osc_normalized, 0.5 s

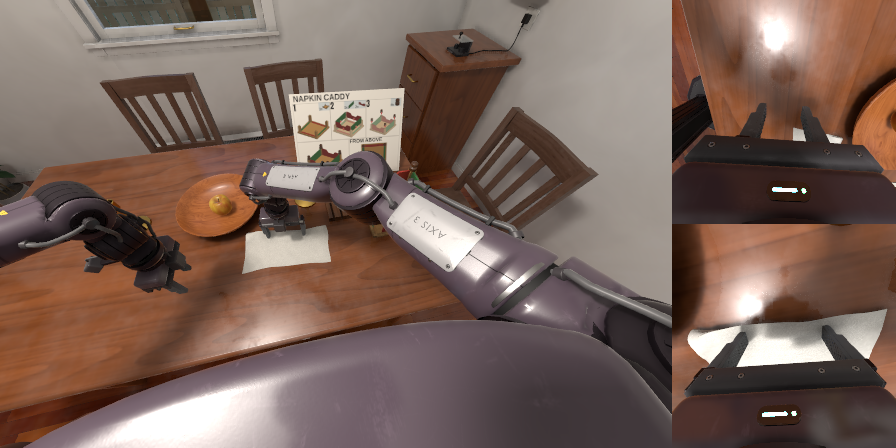R 551 71 17, 0 0 -100, -11 -99 0, 108. L 403 324 117, 1 1 -100, 100 0 1, 50. Base. Head -12 56. Camera 126 -12 667, 54 -12 -83, -21 -98 0

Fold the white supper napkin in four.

[-0.007, -0.013, 0.004, 0.000, 0.000, 0.000, -0.96, 0.000, 0.000, 0.000, 0.000, 0.000, 0.000, 0.10, 0.000, 0.000, 0.000, 0.000, 0.000]
